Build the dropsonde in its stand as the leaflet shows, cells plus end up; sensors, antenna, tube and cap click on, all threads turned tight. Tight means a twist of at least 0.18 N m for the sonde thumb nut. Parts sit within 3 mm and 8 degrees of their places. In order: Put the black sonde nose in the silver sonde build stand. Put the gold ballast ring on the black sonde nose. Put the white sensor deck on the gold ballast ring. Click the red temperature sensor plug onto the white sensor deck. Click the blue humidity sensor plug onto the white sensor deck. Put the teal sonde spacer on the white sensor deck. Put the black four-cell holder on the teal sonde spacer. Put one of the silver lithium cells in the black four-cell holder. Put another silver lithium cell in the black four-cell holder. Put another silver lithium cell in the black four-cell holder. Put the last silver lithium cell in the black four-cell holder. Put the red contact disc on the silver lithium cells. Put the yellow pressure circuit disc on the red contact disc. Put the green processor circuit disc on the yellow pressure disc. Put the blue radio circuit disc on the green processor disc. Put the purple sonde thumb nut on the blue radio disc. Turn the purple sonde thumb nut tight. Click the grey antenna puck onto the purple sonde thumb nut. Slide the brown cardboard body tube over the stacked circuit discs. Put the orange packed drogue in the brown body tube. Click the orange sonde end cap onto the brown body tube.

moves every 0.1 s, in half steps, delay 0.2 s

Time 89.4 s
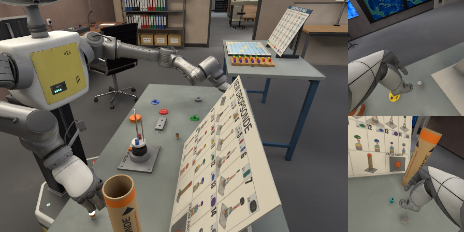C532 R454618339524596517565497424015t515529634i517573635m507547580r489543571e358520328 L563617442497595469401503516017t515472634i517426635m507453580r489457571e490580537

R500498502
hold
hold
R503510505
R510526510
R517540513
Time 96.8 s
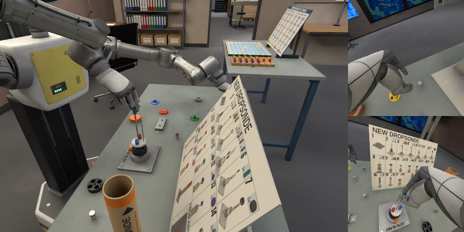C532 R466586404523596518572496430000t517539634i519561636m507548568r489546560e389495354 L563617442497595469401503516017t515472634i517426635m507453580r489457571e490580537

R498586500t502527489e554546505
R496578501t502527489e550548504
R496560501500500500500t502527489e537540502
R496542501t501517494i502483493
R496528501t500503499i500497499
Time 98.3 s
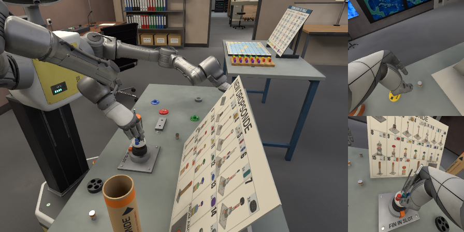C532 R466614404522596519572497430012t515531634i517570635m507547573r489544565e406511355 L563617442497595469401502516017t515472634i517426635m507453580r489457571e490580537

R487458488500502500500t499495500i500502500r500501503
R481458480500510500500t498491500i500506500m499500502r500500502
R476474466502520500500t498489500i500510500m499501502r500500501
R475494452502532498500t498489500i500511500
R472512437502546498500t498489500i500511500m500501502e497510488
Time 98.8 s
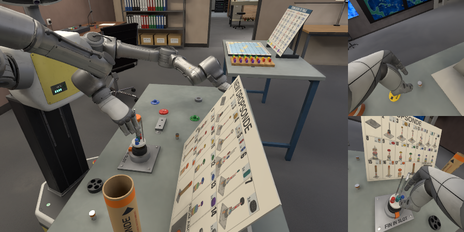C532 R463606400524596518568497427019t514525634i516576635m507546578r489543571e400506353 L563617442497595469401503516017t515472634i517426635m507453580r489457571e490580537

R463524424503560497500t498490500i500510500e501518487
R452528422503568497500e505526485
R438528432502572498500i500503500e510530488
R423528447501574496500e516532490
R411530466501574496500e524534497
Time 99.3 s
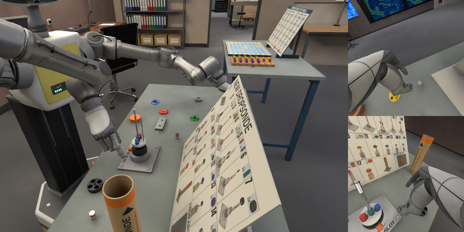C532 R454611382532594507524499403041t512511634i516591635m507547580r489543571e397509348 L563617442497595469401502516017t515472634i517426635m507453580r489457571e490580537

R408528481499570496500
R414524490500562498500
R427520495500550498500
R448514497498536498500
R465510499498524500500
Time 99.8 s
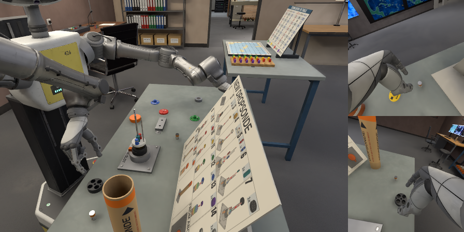C532 R431618374534593486462500407042t512510634i516591635m507547580r489543571e401518346 L563617442497595469401502516017t515472634i517426635m507453580r489457571e490580537

hold
hold
hold
hold
hold
hold
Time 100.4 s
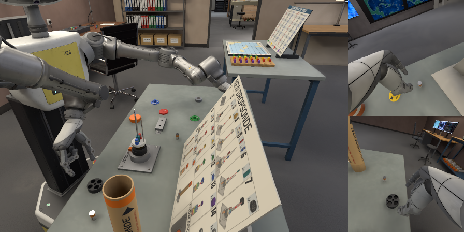C532 R425620373532593481449499414042t512510634i516591635m507547580r489543571e403522346 L563617442497595469401502516017t515472634i517426635m507453580r489457571e490580537

R497500503
hold
R498498500
hold
R498500500
R505512497
R512526491502502500500
R519540486
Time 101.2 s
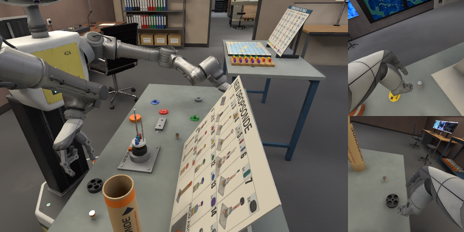C532 R425620373532593481450499414042t512510634i516591635m507547580r489543571e404522346 L563617442497595469401503516017t515472634i517426635m507453580r489457571e490580537

R523548483t500499500i500498500
R519544486t500502500i500497500
R514538491502500498500t500502500i500496500e513526501
R511532494t500498500i500499500e513522505
R509528494t500500499i500497500
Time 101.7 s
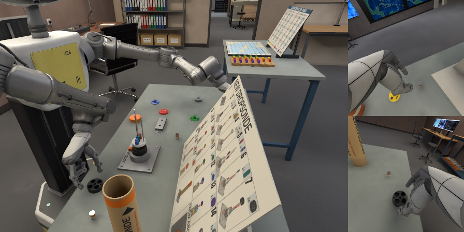C532 R431632370532593481449500414041t512511634i516589635m507547580r489543571e406530345 L563618442497595469401502516017t515472634i517426635m507453580r489457571e490580537

R505518497t500501500i500495500
hold
Rt501503500i500495500
Ri500495500
Rt500503500i500495500
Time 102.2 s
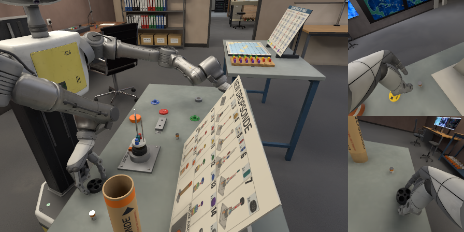C532 R433637369532593482449501414037t512512634i516583635m507547580r489543571e409534345 L563618442497595469401502516017t515472634i517426635m507453580r489457571e490580537

Rt500503500i500495500
Rt501503500i500495500
Rt500501500i500498500
Rt500507500i501493499m500500498r500500498
Rt500513498i501488497m500500496r500500497
Rt501514498i502486497r500500497
R498484500t501516498i502485497m500500497r500500497
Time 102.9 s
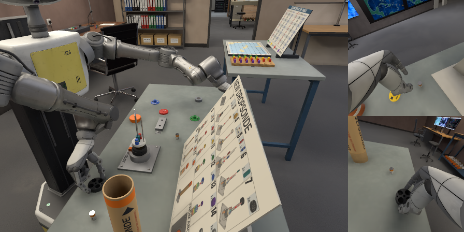C532 R433637369532593482449501414031t513515634i517578636m507547579r489543570e409534345 L563617442497595469401502516017t515472634i517426635m507453580r489457571e490580537

R498462500t501516498m500500497r500500497
R501444504t501516498i501485497m500500497r500500497
R508432510t501516498m500500497r500501497
R519420520500502500500t501516498m500500497r500501497
R527408531t501516498m500500497r500501497
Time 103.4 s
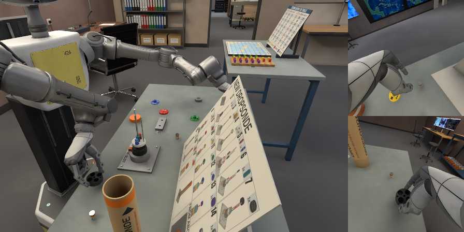C532 R434628369533593482449501414030t513516634i517577635m507547574r489543565e406528345 L563617442497595469401502516017t515472634i517426635m507453580r489457571e490580537

R533400538500502500500t501516498m500500497r500501497e496438529
R538396541t501516498m500501497e497438535
R538396543500502500500t501516498r500501499e497444535
R538398543t501516498m500501498r500502499e499450535
R545404548500502500500t501516498m500501499e510452547
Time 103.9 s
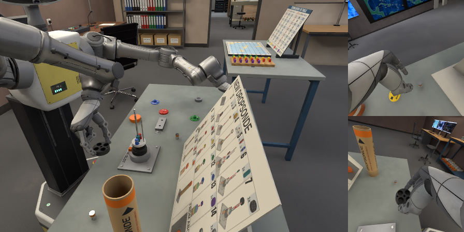C532 R442602378532593481447501415030t513516634i516577635m507548569r489545561e403512351 L563618442497595469401502516017t515472634i517426635m507453580r489457571e490580537

R553414558t501516498e519444570
R561432566500504498500t501516498e531456577
R562448570t501516498e540472579
R554468560t501516498e536476574
R543484546502502498500t501516498e529486559
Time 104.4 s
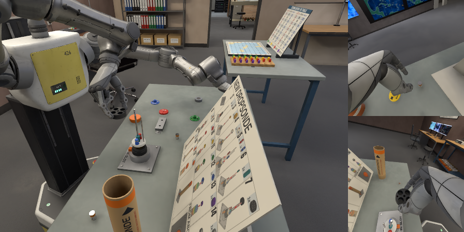C532 R457580394531593480445501417031t513516634i516577635m507549567r489547560e406498366 L563617442497595469401503516017t515472634i517426635m507453580r489457571e490580537

R524504527t501516498
R511520512t501516498
R503518503t501516498
Rt501516498
R496500499t501516498
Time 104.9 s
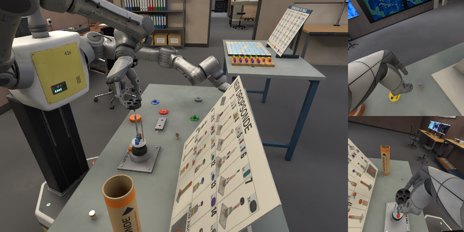C532 R465579403531593480444502417031t513516634i516577635m507549567r489547560e413495379 L563618442497595469401502516017t515472634i517426635m507453580r489457571e490580537

Rt501516498
Rt501516498
Rt501516498
Rt501516498
R497498497t501516498
Rt501516498
Rt501516498
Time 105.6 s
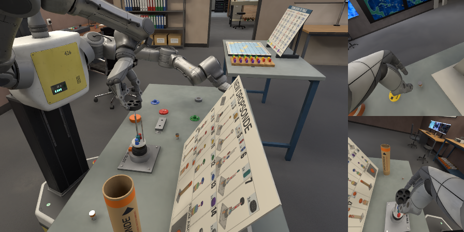C532 R465580403532593481444502417031t513516634i516577635m507549567r489547560e414496379 L563618442497595469401502516017t515472634i517426635m507453580r489457571e490580537

Rt501516498
Rt501516498
R496500501498502500500t501516498
R497500505498506500500t501516498
R497502507498506500500t501516498
R497504505498504500500t501516498
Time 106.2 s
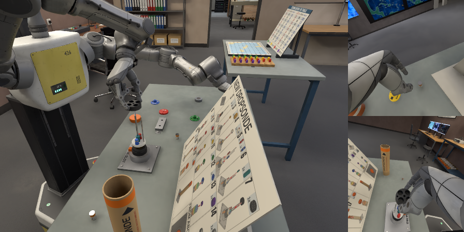C532 R465580403531593480443501418031t513516634i516577635m507549567r489547560e414496379 L563617442497595469401502516017t515472634i517426635m507453580r489457571e490580537

R496506501t501516498
R496506499t501516498
R498506498t501516498
R498506498t501516498
R498504498t501516498
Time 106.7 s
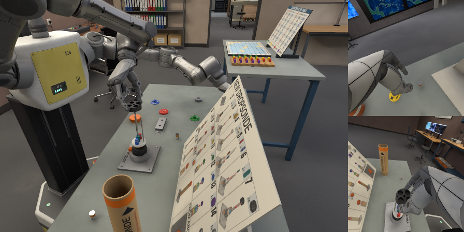C532 R465581404530593478441500419031t513516634i516577635m507549567r489547560e416497381 L563617442497595469401502516017t515472634i517426635m507453580r489457571e490580537

R498504498t501516498
R496504499t501516498
R496506501t501516498
R498508500t501516498
R498510498t501516498
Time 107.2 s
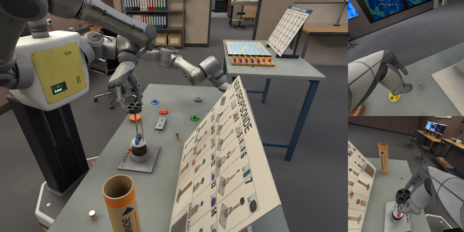C532 R465583404530593478441500419031t513516634i516577635m507549567r489547560e417498381 L563617442497595469401502516017t515472634i517426635m507453580r489457571e490580537

R498510498t501516498
R496510499t501516498
R496510499t501516498
R498510498t501516498
R498510500t501516498
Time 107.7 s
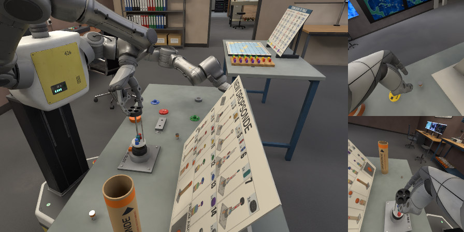C532 R465586404530593478441500419031t513516634i516577635m507549567r489547560e418499381 L563618442497595469401502516017t515472634i517426635m507453580r489457571e490580537

R498508500t501516498
R496506501t501516498
R496506499t501516498
R498504498t501516498
R498504498t501516498
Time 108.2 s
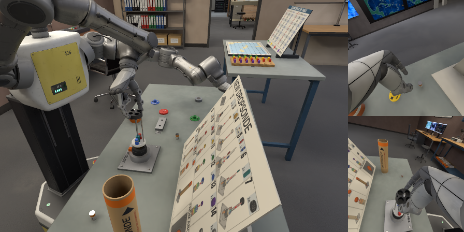C532 R465589404530593478441500419031t513516634i516577635m507549567r489547560e419501381 L563618442497595469401502516017t515472634i517426635m507453580r489457571e490580537

R498504500t501516498
R498504500t501516498
R498502498t501516498
Rt501515498
Rt501515498
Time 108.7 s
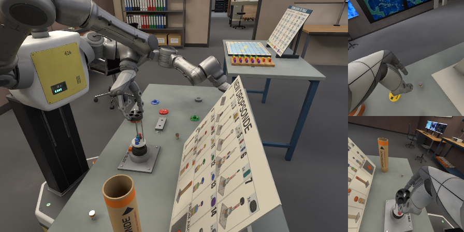C532 R465591404530593478441500419031t513516634i516577635m507549567r489547560e420502381 L563617442497595469401502516017t515472634i517426635m507453580r489457571e490580537

Rt501516498
Rt501516498
R496506499t501515498
R496524499t500515498
R498544500t500516498
R498562500t500516498
R498564498t500515498e526538509
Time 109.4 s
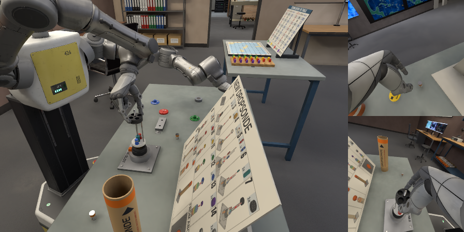C532 R465594404530593478441500419031t513516634i516577635m507549567r489547560e421503381 L563617442497595469401503516017t515472634i517426635m507453580r489457571e490580537

R498548498t500515498
R496532501t500509499i501491498
R496524499t500502500i500498500
R496518499t500499500i500501500
hold
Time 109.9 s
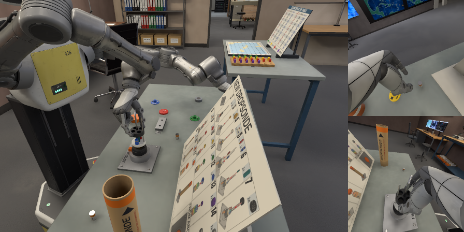C532 R465608404530593477441500419031t513515634i516577635m507549567r489547560e426511383 L563617442497595469401502516017t515472634i517426635m507453580r489457571e490580537

R498500500t500499500i500501500
Rt500499500
Rt499496500i500504500
Rt499495500i500510500m500499505r500498504
Rt499497500i500509500m500499506r500497507
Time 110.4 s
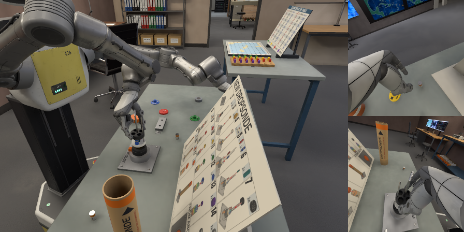C532 R465610404530593478441500419034t512513634i516580636m507549567r489547560e427513383 L563617442497595469401502516017t515472634i517426635m507453580r489457571e490580537

Rt500500499i500505500m500500506r500498508
Rt500502500m500500507r500499506 L498498498
R487490507t500503500r500499504 L496510493
R475478516t500501501m500499505r500499503 L496524482
R464472514t501504500i500496500 L494538475500498498500
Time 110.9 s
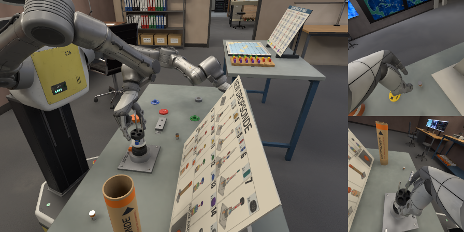C532 R465610404530593478441500419041t512511634i516589636m507548577r489544569e427513383 L563618442497595469401503516017t515472634i517426635m507453580r489457571e490580537

R462474502500496502500t501507500i500493500 L494546473502498498500t500498500
R464480475503492503500t501509500i500490500 L494546475
R468486448503490505500t501508500i500489500 L496538480t500494499i500505499m500500499
R468490419504486507500t501507500i500494500 L497532486t501498500i500502500m499500500
R464492401502480510500t501507500i500495500e438484419 L496528489t501496500i500504500m499500500
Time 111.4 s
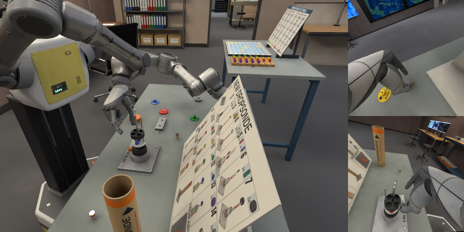C532 R456604403530593480444500417028t513519634i516580636m507547580r489543571e423508380 L562629436498595469401503515015t515471634i517426635m507453580r489457571e489586531

R460496392502478510500t500501500i501494499m500500499r500500499e426488416 L496516493
R463502394502480510500i500498500m500501500r500501500e423496418 L497504497t501496500i500504500
R463512395502480510500t500501500r500500501e424506424 Lt501496500i500504500m501500500
R466520399500480510500i499499500m500500501r500500501 Lt501496500i500504500
R465528403500482508500t501509499i501492498m500500498r500500498 Lt501496500i500504500
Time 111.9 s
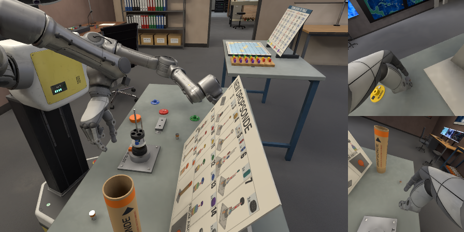C532 R447604376525596488461499408019t514524634i517573636m507547580r489544571e404504358 L562634433498595469401503515007t516465634i517431635m506453580r489457571e488589528

R468536407500482508500t501502500i500500499m500499500r500500499 Lt500496500i500505500
R468536411500484508500i500503500m500500501 Lt500497499i500504499
R472534420499486506500i499505501r500500501 Lt500492497i501509497m500500497r500500498
R478526437499488504500e453532461 Lt501486495i502513495r500500497
R484518456499490504500e467530470 Lt501486495m500500496r500500497
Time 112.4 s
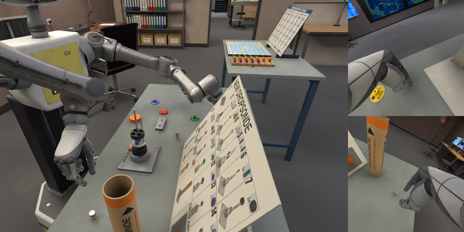C532 R438613351518598493477498403015t515528634i517573635m507547580r489543571e385509341 L562634433498595469401503515003t516463635i517435636m507453580r489457571e488589528

R491510475 Lt501485495i502513495m500500497r500500497
Lt501486496i502513496m500500497r500500497
Lt501486496m500500497r500500497
Lt501486496m500500497r500499497
Lt501486495m500500497r500499497
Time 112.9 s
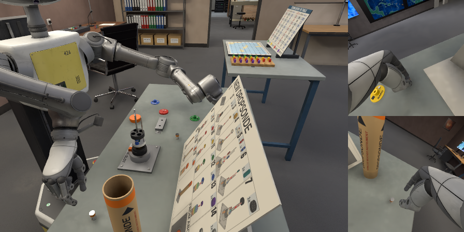C532 R435617342516599494483497401016t515528634i516574635m507547581r489544571e376514335 L562634433498595470401503515001t517461634i517435635m507453574r489457566e488589528

Lt501487495m500500497r500499497
R498498502 L498498502t501487495m500500497
R499496504 L499498504t501487496m500500497r500499498
Lt501487496m500499498
Lt501487496r500498499
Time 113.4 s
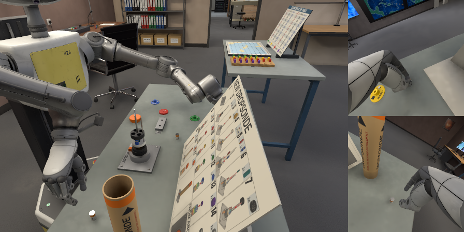C532 R435616342516598494483497402016t515528634i516574635m507547581r489544571e376514335 L562634433498595470401503515001t517461634i517435635m507452570r489455561e488589528

Lt501486495
Lt501486495
L498490500t501484495i503516494
L498472500t501484495
L490454502t501484495
L477446505t501484494e507474515
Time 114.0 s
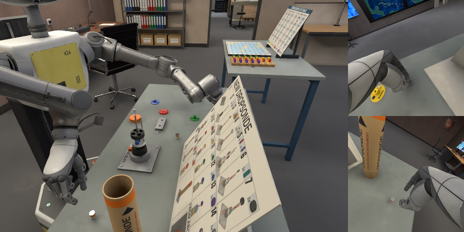C532 R436616343516598494483497402016t515528634i516574635m507547581r489544571e376513335 L562634434498595469401503515002t517461634i517435635m507451568r489453560e488589528

L457448509500502500500t501484494e504476530
L427456514t501484494e499488541
L404464519500504500500t501484494e493498551
L392466521t501484494e491498551
L387468518500504502500t501484494e491496545
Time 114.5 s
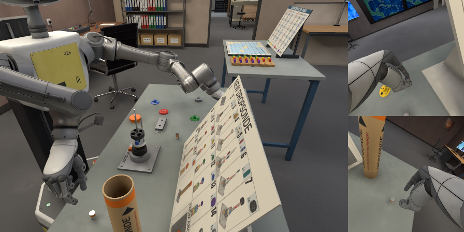C532 R436616343516598494483497402016t515528634i516574635m507547581r489544571e376514335 L553622435499595469401504516001t517461634i517436635m507451568r489453560e489584536

L384466513t501484495e494494530
L384468503501504504500t501484495e498494517
L384466492501506504500t501484495
L386464484t501483494
L388464473502504502500t501483494
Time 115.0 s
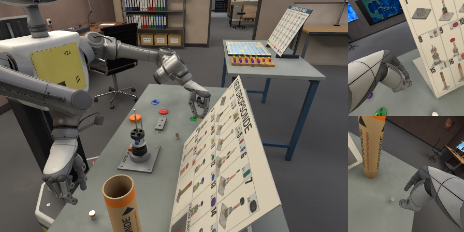C532 R435616343516598494483497402016t515528634i516574635m507547581r489544571e376514335 L523613439498595469402504518002t517462634i517436635m507451568r489453560e487583547

L388466463502506502500t501484494
L392466454t501484494e516490425
L395466449500504502500t501484494
L399468448t501484494
L411474450500504500500t501484494
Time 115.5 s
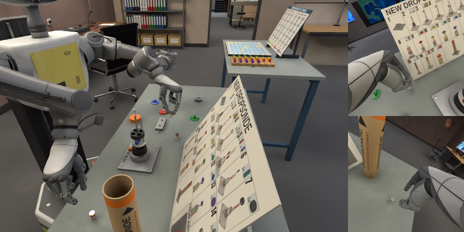C532 R436616343516598494483497402016t515528634i516574635m507547581r489544571e376514335 L493604431497595469403504522002t517461634i517436635m507451568r489453560e489582536

L434486451t501484495e504476423
L456498450t501484495e505460440
L471506449500502502500t501484495
L479510449t501483494
L484510456t501483494
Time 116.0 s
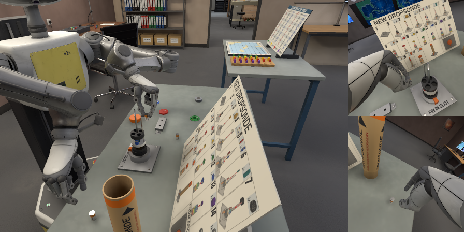C532 R435616343516598494483497402016t515528634i516574635m507547581r489544571e376514335 L473599417497595470403504524002t517462634i517436635m507451568r489453560e491577513

L489506468t501484494
L495502485t501484494
Lt501484494
Lt501484494
Lt501484495
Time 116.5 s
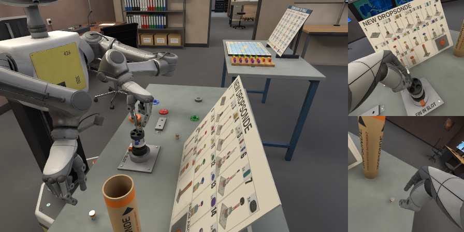C532 R435616342516598494483497402016t515528634i516574635m507547581r489544571e376514335 L469602406495595470403503525002t517461634i517436635m507451568r489453560e489578502

Lt501484495
Lt501484495
L499502504t501483494
L500506508t501484494
L500508508t501484494
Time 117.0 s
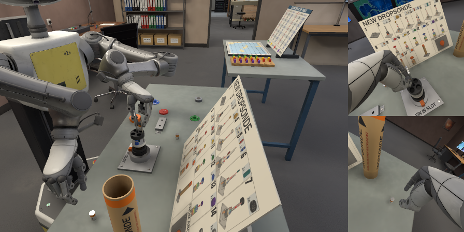C532 R435616343516598494483497402016t515528634i516574635m507547581r489544571e376514335 L469602406495595470403503525002t517462634i517436635m507451568r489453560e489578502

Lt501484494
L498502502t501484494
L498504502t501484495
L498504502t501484495
L498504502t501484495
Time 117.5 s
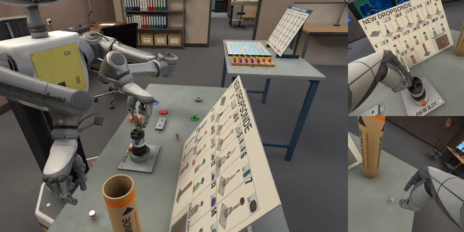C532 R435616343516598494483497402016t515528634i516574635m507547581r489544571e376514335 L470603407496595470403503525002t517461634i517436635m507451568r489453560e489579503

L498504502t502483494
L498508502t502484494
L498508502t502484494
L498506502t502484494
L498504502t501492498i501508498
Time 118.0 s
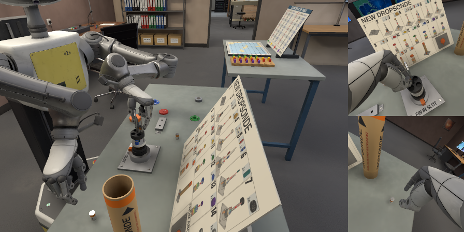C532 R435616343516598494483497402016t515528634i516574635m507547581r489544571e376514335 L469605407495595470403503525002t517461634i517436635m507451568r489453560e489580504

L498502502t500500501i500500501
Lt500501500i500499500
hold
Lt500501499i500500499
Li500499500
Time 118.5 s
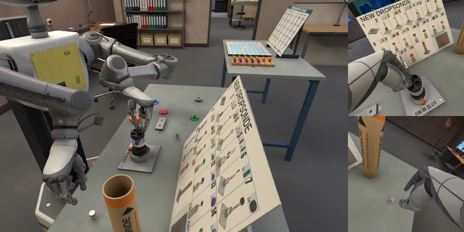C532 R435616343516598494483497402016t515528634i516574635m507547581r489544571e376514335 L469607407496595470403503525004t516463635i517434636m507451568r489453560e489581504

Lt500503500i500497500
hold
Lm500500502r500501503
L499500504t500502500i499500500m500501506r500501505
Lm499500506r500501506
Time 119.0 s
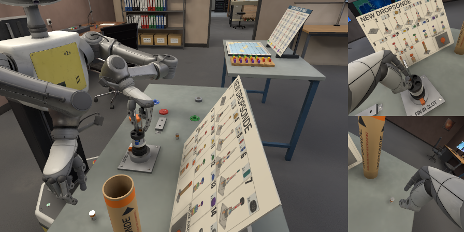C532 R435616343516598494483497402016t515528634i516574635m507547581r489544571e376514335 L469607407495595470403503525008t516466634i517431636m507451568r489453560e489581504

Lm499499505r500501506
Lm499499504r500501505
Lm500500502r500502504
R500500502 L499494504m500500502e502490502
R506514501498500500500 L500478510m500500502
